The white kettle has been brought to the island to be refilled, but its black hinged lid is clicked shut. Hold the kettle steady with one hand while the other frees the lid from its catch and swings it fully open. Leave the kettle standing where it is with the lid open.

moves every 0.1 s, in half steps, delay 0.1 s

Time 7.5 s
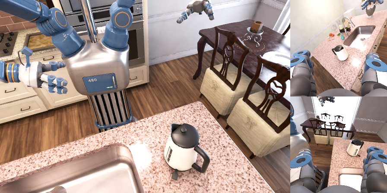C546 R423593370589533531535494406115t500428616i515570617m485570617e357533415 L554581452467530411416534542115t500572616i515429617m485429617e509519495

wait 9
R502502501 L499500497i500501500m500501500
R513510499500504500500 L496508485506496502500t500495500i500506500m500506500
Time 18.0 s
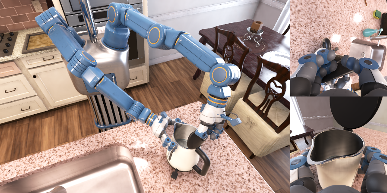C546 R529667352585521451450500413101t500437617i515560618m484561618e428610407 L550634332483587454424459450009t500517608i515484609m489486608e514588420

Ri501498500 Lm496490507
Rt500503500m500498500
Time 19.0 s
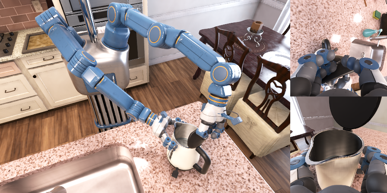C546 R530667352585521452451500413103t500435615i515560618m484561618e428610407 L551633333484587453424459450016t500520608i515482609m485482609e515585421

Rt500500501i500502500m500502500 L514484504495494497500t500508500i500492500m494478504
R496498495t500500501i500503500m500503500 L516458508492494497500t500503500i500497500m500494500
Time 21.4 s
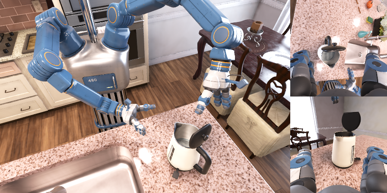C546 R496662372594503466466502406115t500428616i515570617m485571618e399598391 L552610346487585449425458449115t500572616i515429617m485429618e522551440

hold
hold
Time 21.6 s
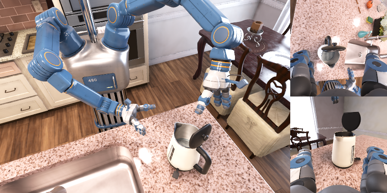C546 R496662372594503466466502406115t500428616i515570617m485571618e399598391 L552610346487585449425458449115t500572616i515429617m485429618e522551440

hold
hold
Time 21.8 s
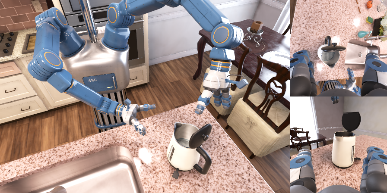C546 R496662372594503466466502406115t500428616i515570617m485571618e399598391 L552610346487585449425458449115t500572616i515429617m485429618e522551440

hold
hold
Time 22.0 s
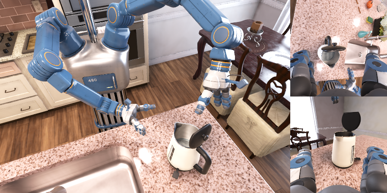C546 R496662372594503466466502406115t500428616i515570617m485571618e399598391 L552610346487585449425458449115t500572616i515429617m485429618e522551440

done
